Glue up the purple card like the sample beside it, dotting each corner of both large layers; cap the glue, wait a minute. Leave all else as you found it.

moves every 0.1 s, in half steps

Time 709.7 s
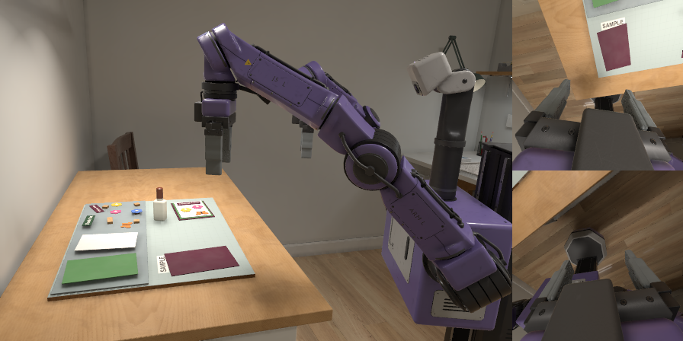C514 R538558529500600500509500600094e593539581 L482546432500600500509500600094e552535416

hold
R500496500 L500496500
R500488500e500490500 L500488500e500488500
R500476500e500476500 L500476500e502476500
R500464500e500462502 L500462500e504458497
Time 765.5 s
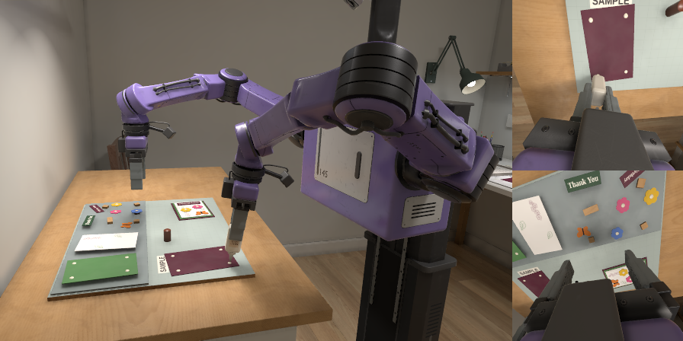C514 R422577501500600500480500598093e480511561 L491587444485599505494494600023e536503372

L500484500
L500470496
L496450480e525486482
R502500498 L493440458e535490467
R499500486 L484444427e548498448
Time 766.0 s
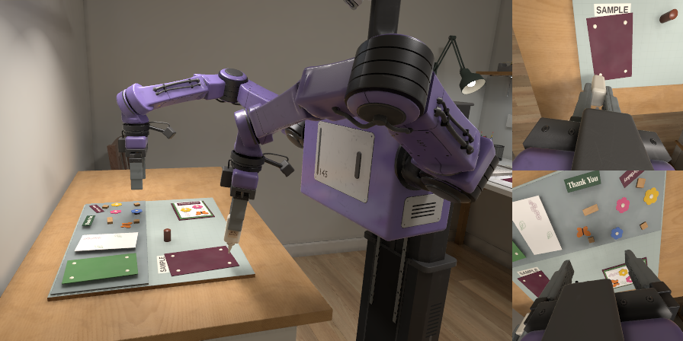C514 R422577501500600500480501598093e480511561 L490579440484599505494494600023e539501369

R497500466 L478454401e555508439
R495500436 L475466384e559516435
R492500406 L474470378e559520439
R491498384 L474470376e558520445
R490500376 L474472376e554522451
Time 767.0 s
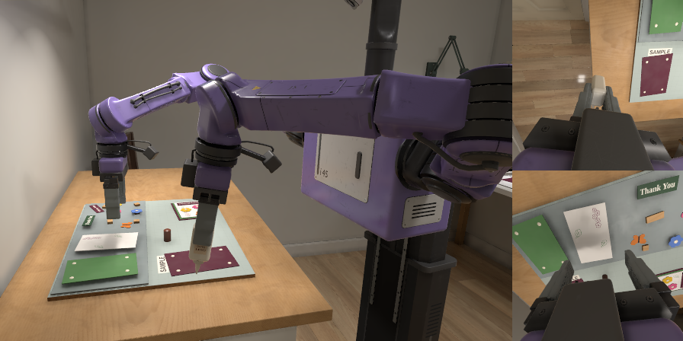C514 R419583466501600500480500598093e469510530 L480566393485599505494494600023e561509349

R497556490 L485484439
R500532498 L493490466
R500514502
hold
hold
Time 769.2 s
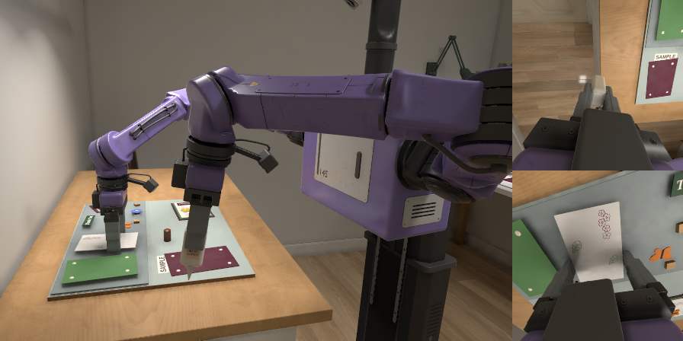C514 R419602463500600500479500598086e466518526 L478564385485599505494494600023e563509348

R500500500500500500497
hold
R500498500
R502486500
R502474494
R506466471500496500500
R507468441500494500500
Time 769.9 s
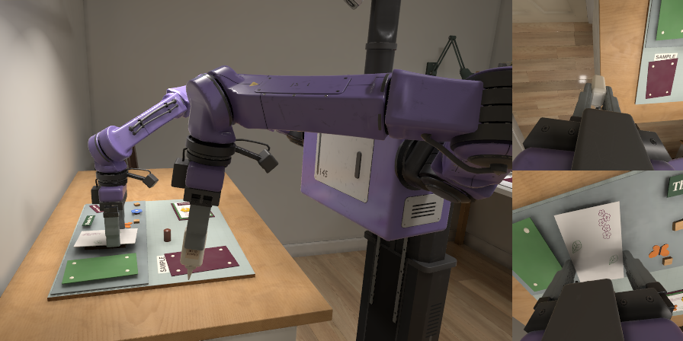C514 R420598461500600500478500598086e467516525 L478564385485599504494495600023e563509348

R513478407500488500500e500506428
R515488384500486500500e503518407
R516498380500486500500e506526401
R515502392500488500500e510526403
R512512425500492500500e509526431
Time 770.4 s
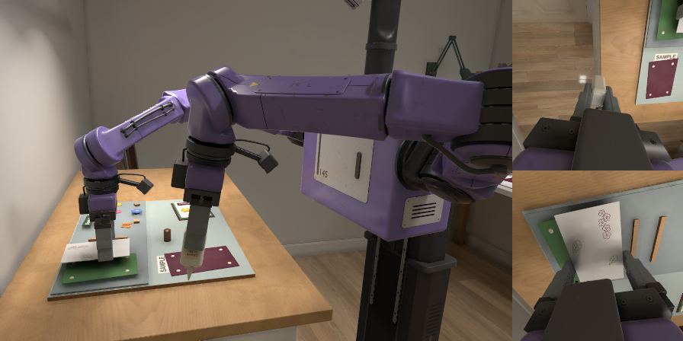C514 R422596438501600501470499595086e467519507 L478564384485599505494494600023e563509348

R506518455
R503518484
hold
hold
R500500500
hold
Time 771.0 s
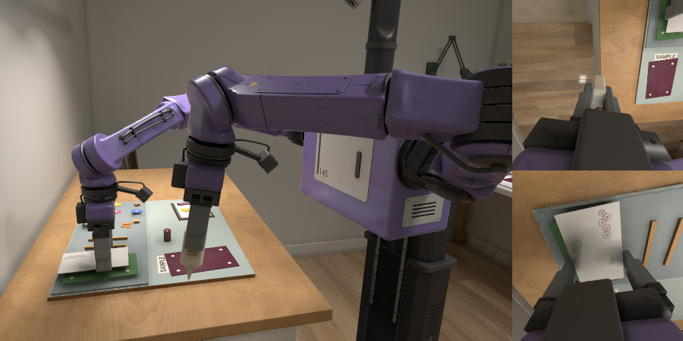C514 R423598435501600501469499595086e468522502 L478564385485599505494494600023e563509348

R502500500
R510504495500498500500
R519506490
R525510488
R521512488
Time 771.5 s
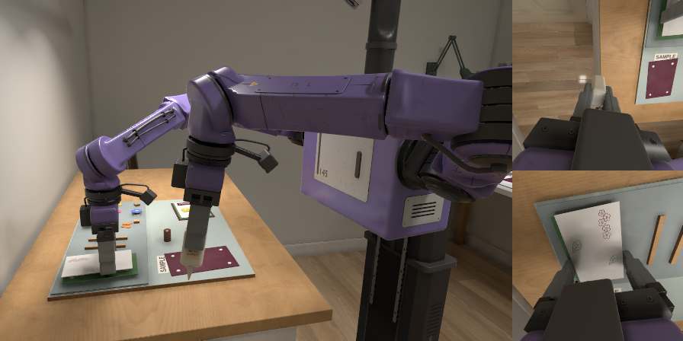C514 R426600433500600501468499595086e468522501 L478564385485599505494494600023e563509348

R514510495
R506506498500500500505
hold
hold
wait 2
R500502500
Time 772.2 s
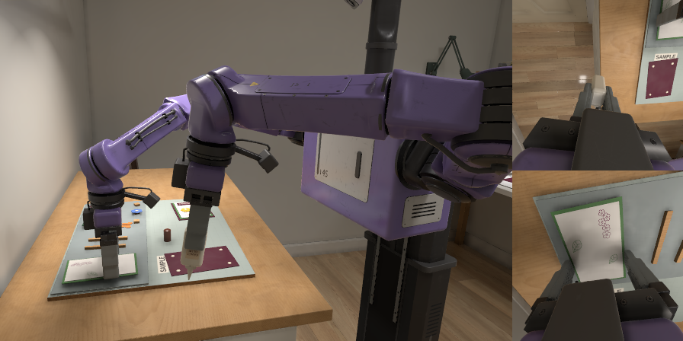C514 R427601432500600501468499595091e468522501 L478564385485599505494494600023e563509348

R500504500
hold
hold
R500502500500500500497
hold
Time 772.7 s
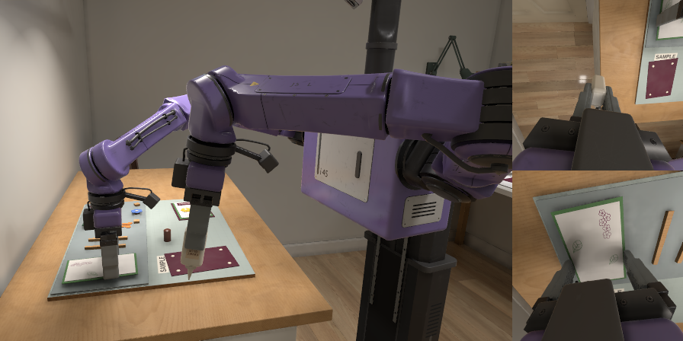C514 R427601432500600501468500595089e468522501 L478564385485599505494494600023e563509348

R500502502500500500497
hold
R500502502500500500497
hold
R500500500
R500488500
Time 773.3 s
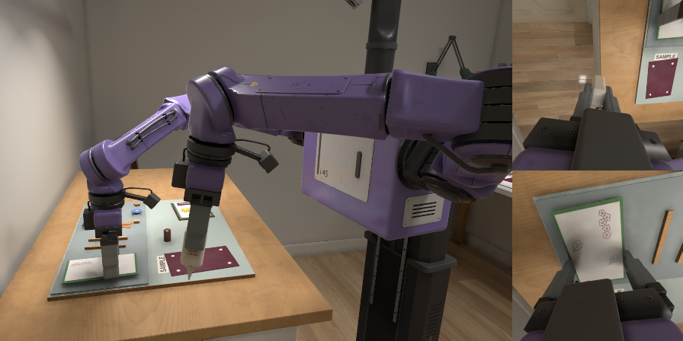C514 R427601432500600500468500595086e468522501 L478564385485599505494494600023e563509348

R502470502
R510450505
R527440512
R554448524500498500500e504450546
R583464535e505446564
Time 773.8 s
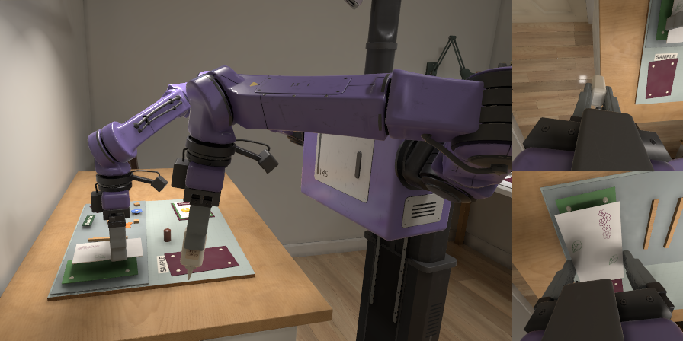C514 R432591435500600500467500595086e469515505 L478564385485599505494494600023e563509348

R606484544e508446572
R618494549500498500500e512448569
R625500552502496498500e515452565
R627502552e517458559 L500500500
R622508550502496498500e516464551
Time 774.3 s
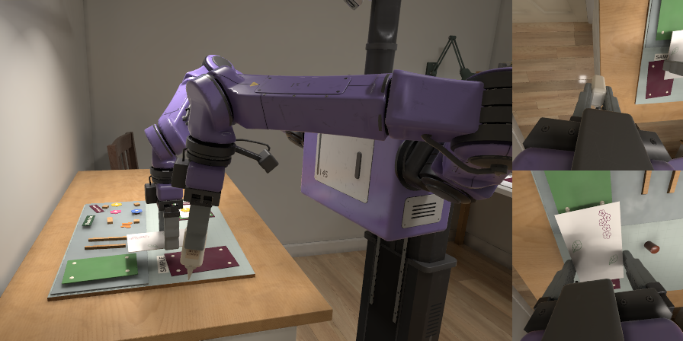C514 R457590445500600501465499594086e472504520 L478564385485599505494494600023e563509348

R612516547e515472539
R587532537e506488526
R558544525
R531550514
R512548505
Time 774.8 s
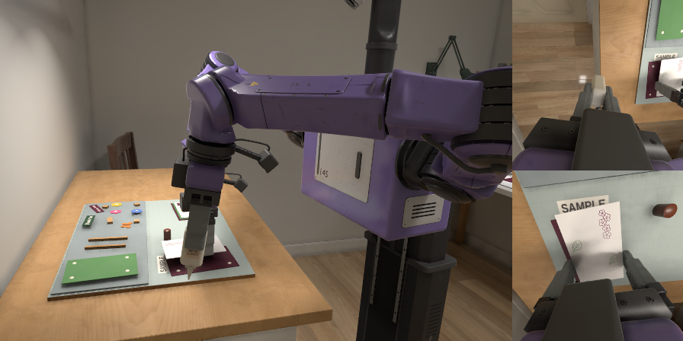C514 R472598451500600501465499594086e473501524 L478564385485599505494494600023e563509348

R504532502
hold
hold
hold
hold
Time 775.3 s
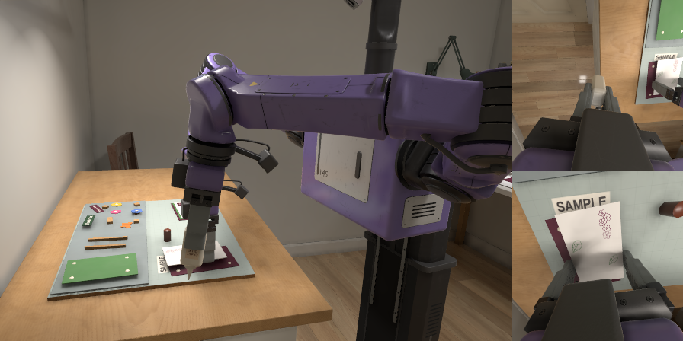C514 R472601451500600501465499593086e472503523 L478564385485599505494494600023e563509348

R500486498
R498470498
R485448493
R469436488e507486513
R438444479e500500502
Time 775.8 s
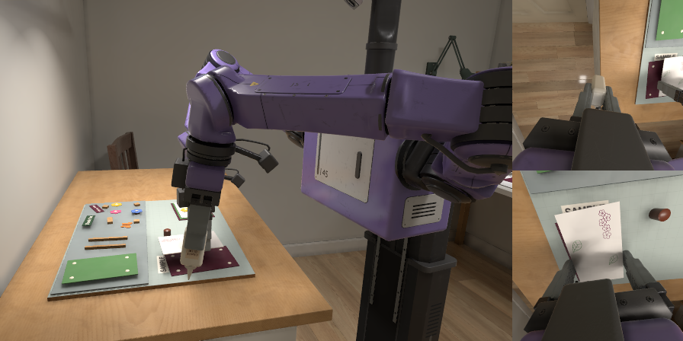C514 R470594451500600501465499593086e474500524 L478564385485599505494494600023e563509348

R409462469500502500500e491516485
R389486463e485528467
R380494457500502500500e482536455
R378500458e482542447
R376500458500502502500e483546439
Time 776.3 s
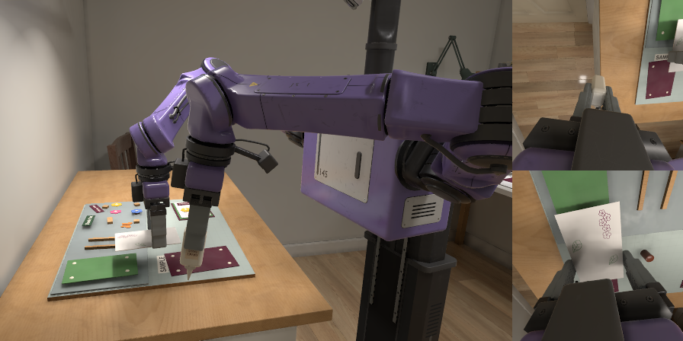C514 R446589442501600501466499594086e471506518 L478564385485599505494494600023e563509348

R378502460500502502500e487552433
R382508459
R403526466
R426544474498502502500
R457552485
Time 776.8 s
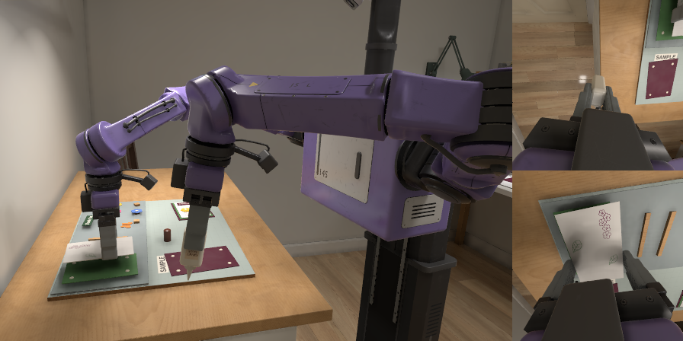C514 R425594435501600501467499594086e469517504 L478564384485599505494494600023e563509348

R479546494
R494530498
hold
hold
hold
R500500500
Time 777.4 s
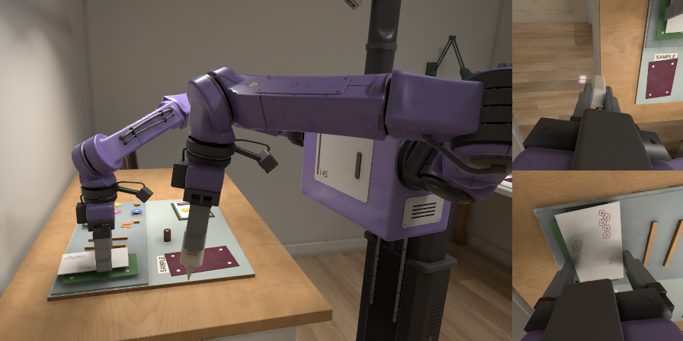C514 R423598434500600501467499594086e468522501 L478564385485599505494494600023e563509348

R502500500
R512502495
R521506490
R525510488
R521512488500502500500
hold
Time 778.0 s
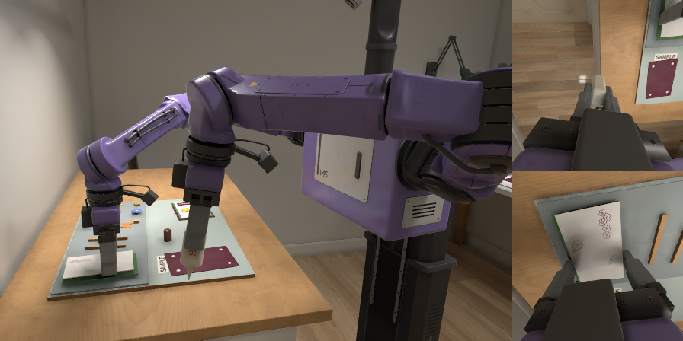C514 R426600433500600501467499594086e469521501 L478564385485599505494494600023e563509348

R506504498500502500505
hold
hold
R500502500
R500506500
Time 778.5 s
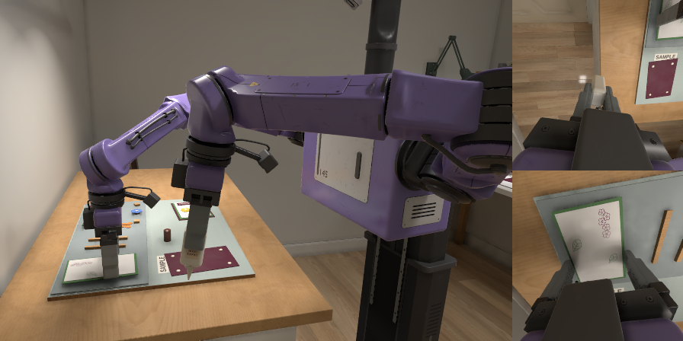C514 R427601432500600501468499595091e469521501 L478564385485599505494494600023e563509348

hold
hold
hold
R500502500500500500497
hold
R500502502502500500497
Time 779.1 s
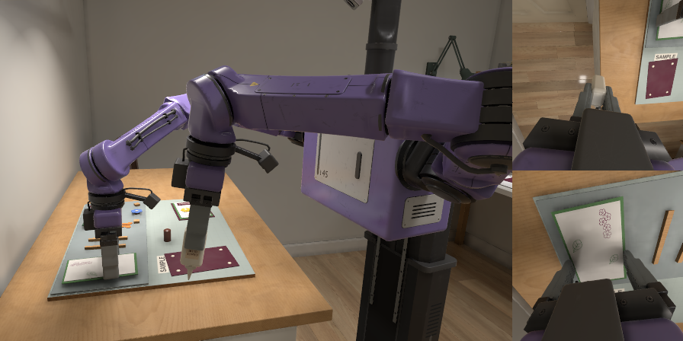C514 R427601432500600501468499595088e469521500 L478564385485599505494494600023e563509348

hold
R500502500502500500497
hold
R500494500
R500480500e499498508
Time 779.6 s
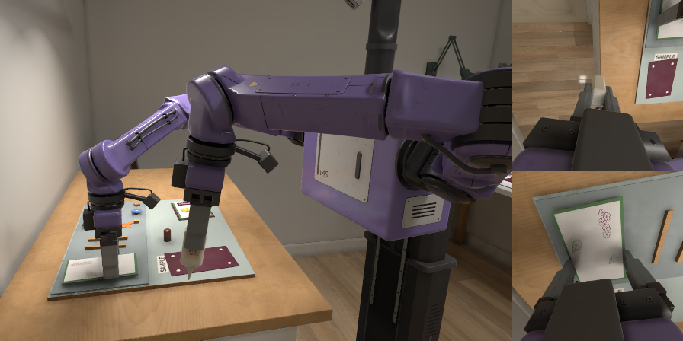C514 R427601432500600501468499595086e469521500 L478564385485599505494494600023e563509348

R506460504e499482514
R517442507500498500500
R540442519
R569454531
R596476540500498500500e508440570
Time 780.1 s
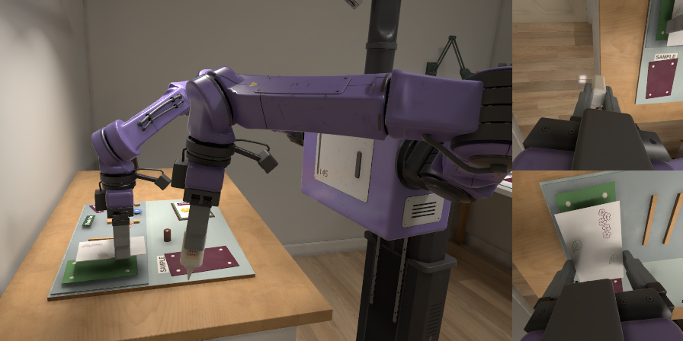C514 R434591435500600501467499594086e469513506 L478564385485599505494494600023e563509348

R614490549e510446573
R622498550500498498500e512452571
R625500552500498498500e515456565
R623504552500496498500e516460555
R618510551e518466547
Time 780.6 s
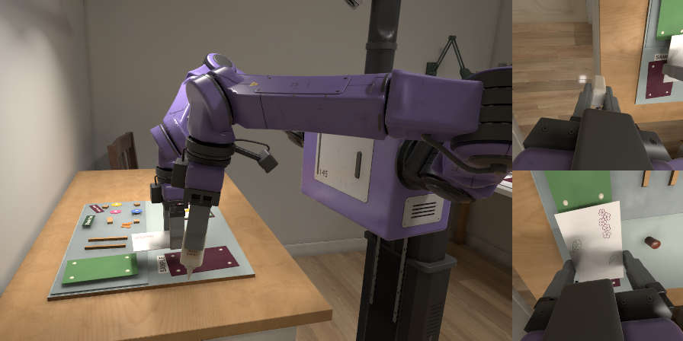C514 R457590445499600501466499594086e472503521 L478564385485599505494494600023e563509348

R602522544e513478531
R575538532e503496516
R544550519
R521552508
R508540501
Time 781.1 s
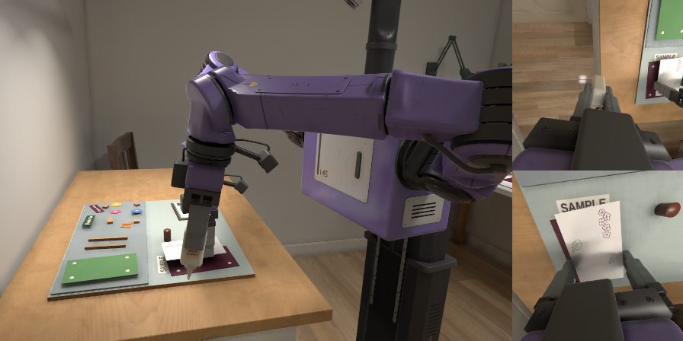C514 R472599451500600501465499594086e473501524 L478564385485599505494494600023e563509348

hold
hold
hold
hold
R498500500
R498494500
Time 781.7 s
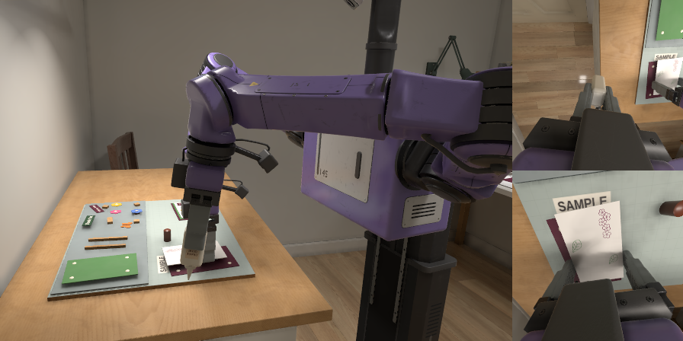C514 R472601451500600501465499594086e472502523 L478564385485599505494494600023e563509348

R498480500
R492460497
R479440494
R455440484e505492508
R424454474e495508492
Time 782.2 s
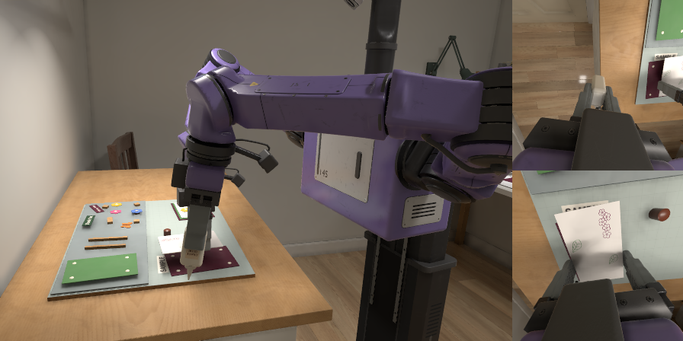C514 R469592450500600501465499594086e474499524 L478564385485599505494494600023e563509348

R399476466500502500500e486526475
R383490461e483532461
R378496458e482538451
R378498458500502502500e481544443
R378502458e483552437
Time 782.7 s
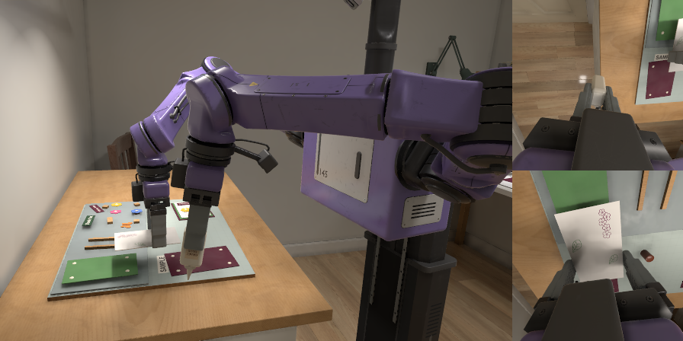C514 R446589442501600501466499594086e471506517 L478564385485599504494495600023e563509348

R380504459500504502500
R393516463
R413536469
R442550479
R469552490
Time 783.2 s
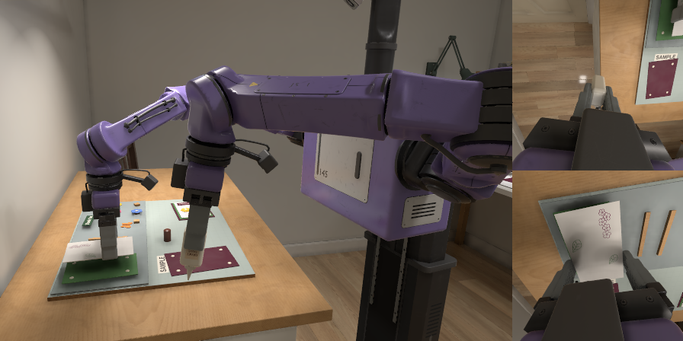C514 R425594435501600501467499595086e469518503 L478564385485599505494494600023e563509348

R488538497
R496522500
hold
hold
hold
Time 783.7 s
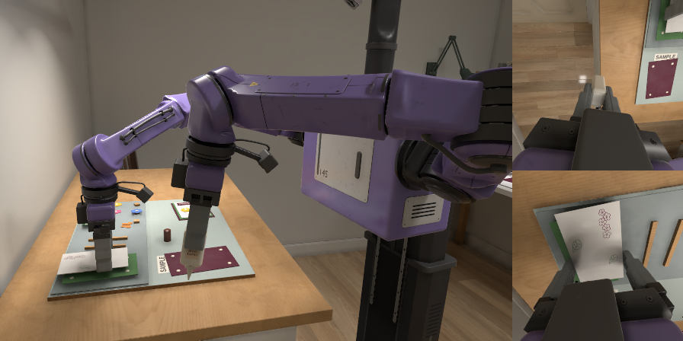C514 R423599434500600501467499595086e468521501 L478564385485599505494494600023e563509348

R512502495
R521504490
R527508488
R523510488500502500500
R513510493
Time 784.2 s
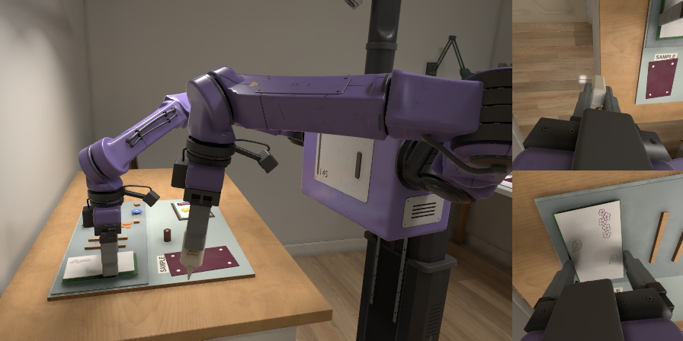C514 R427600432500600501468499595086e469520501 L478564385485599505494494600023e563509348

R506506498500500500505
hold
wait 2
R500498500
R498494500
R496488498
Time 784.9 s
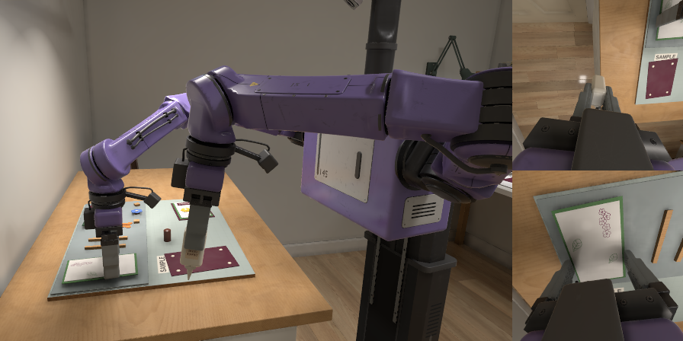C514 R427600432500600501468499595091e469520500 L478564385485599505494494600023e563509348

R488488495e500510494
R479492494
R475498494
R477500494
R484500495
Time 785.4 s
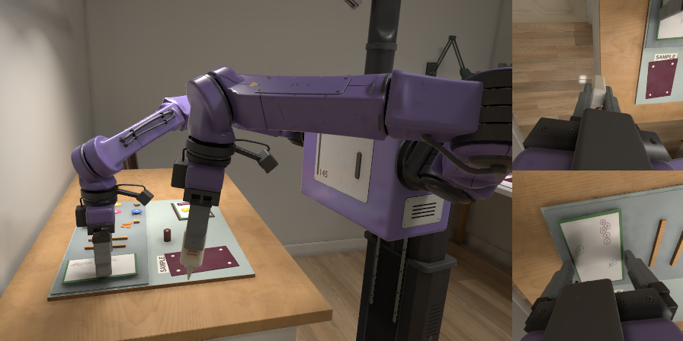C514 R424599431500600501468499595091e469523498 L478564385485599505494494600023e563509348

hold
hold
R500500500500500500497
hold
hold
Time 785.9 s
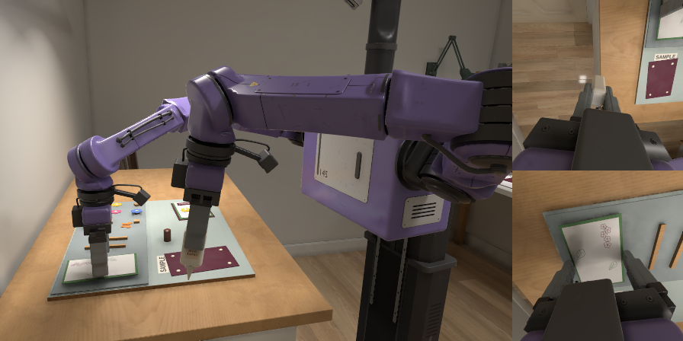C514 R422599431500600501468499595088e469524497 L478564385485599505494494600023e563509348

R500498500500500500497
hold
R500498500500500500497
hold
R500500500500500500497
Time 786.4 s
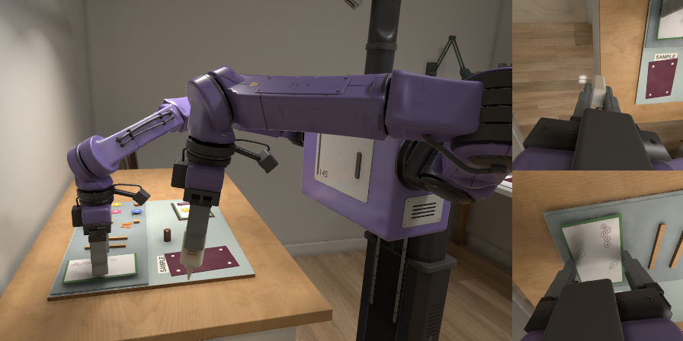C514 R422599431500600501468499595082e469524497 L478564385485599505494494600023e563509348

hold
R500500502500500500497
hold
R500500502500500500497
R500500500
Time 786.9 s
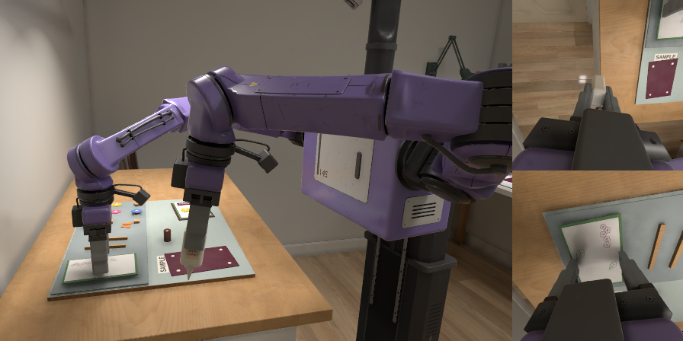C514 R422599431500600501468499595073e469524497 L478564385485599505494494600023e563509348

R500500500500500500497
hold
R502500500500500500497
hold
R500500500500500500497
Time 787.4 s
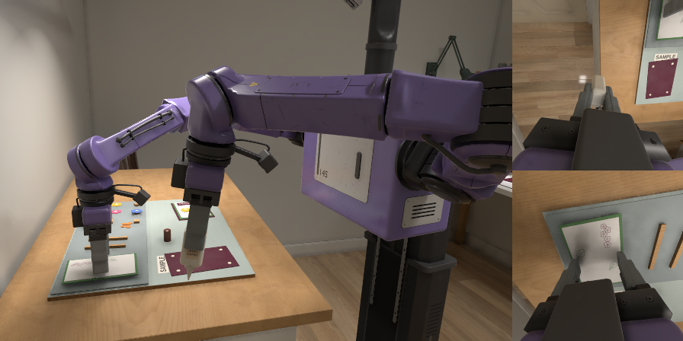C514 R423599431500600501468499595067e469524497 L478564385485599505494494600023e563509348

hold
R500500500500500500497
hold
R502498500500500500497
hold
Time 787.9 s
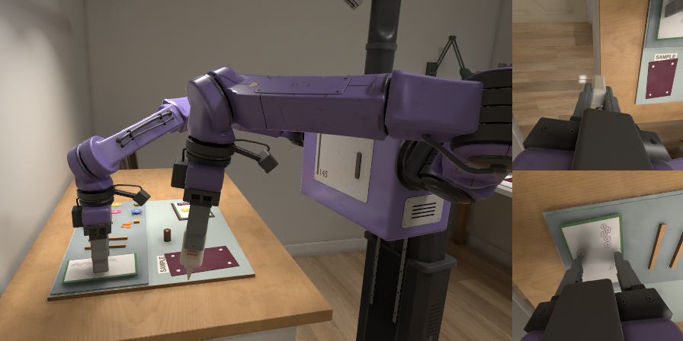C514 R423599431500600501468499595058e469524497 L478564385485599505494494600023e563509348

R500498500500500500497
hold
R500500500500500500497
hold
R500500500500500500497
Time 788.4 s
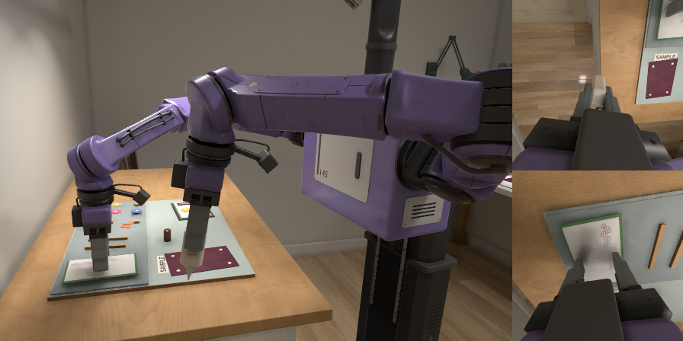C514 R423599431500600501468499595052e469524497 L478564385485599505494494600023e563509348

hold
R500500500500500500497
hold
R500500502500500500497
hold
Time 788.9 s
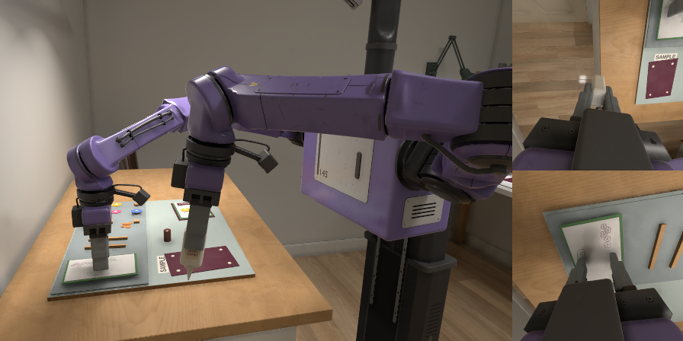C514 R423599431500600501468499595043e469524497 L478564385485599505494494600023e563509348

R500500502500500500497
R500500500
R500504500
R500508500
R500512500
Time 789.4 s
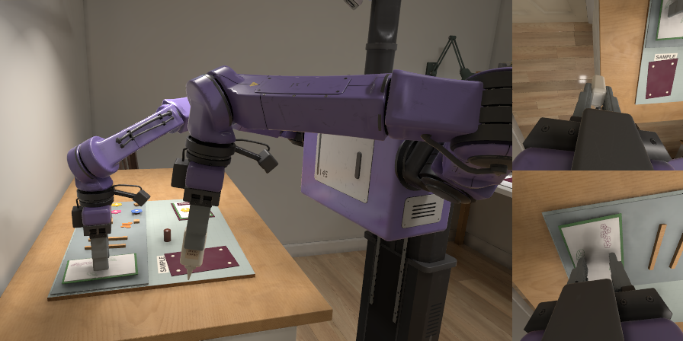C514 R423599431500600501468499595040e469524497 L478564385485599505494494600023e563509348

R500510500
R500508500
hold
hold
hold
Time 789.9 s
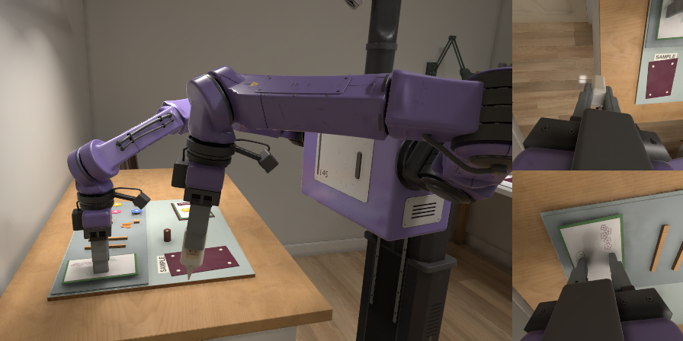C514 R422601431500600501468499595040e469525497 L478564385485599505494494600023e563509348

hold
hold
hold
hold
hold
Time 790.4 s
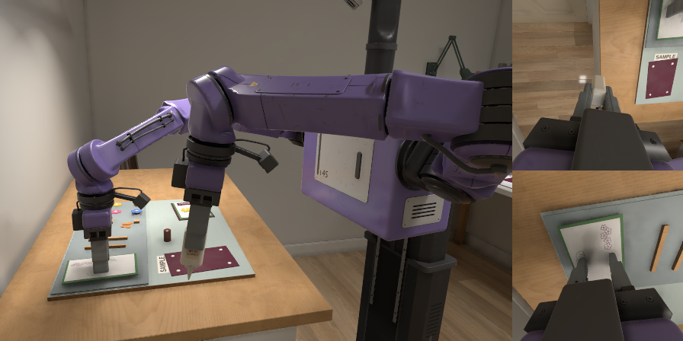C514 R422601431500600501468499595040e469525497 L478564385485599505494494600023e563509348

hold
hold
hold
hold
hold
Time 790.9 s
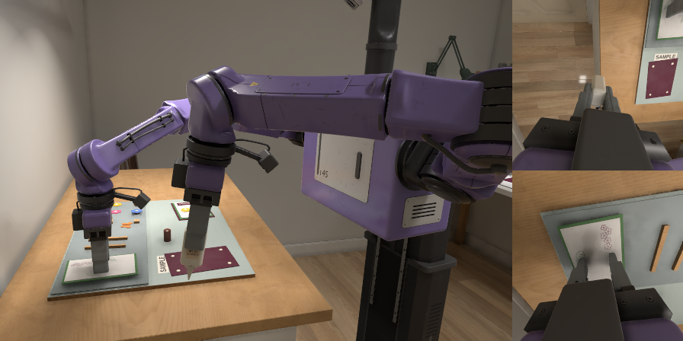C514 R422601431500600501468499595040e469525497 L478564385485599505494494600023e563509348

hold
hold
hold
hold
hold
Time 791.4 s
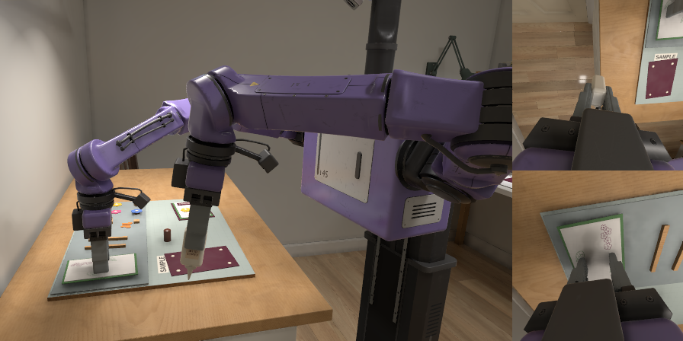C514 R422601431500600501468499595040e469525497 L478564385485599505494494600023e563509348

hold
hold
hold
hold
R500494500
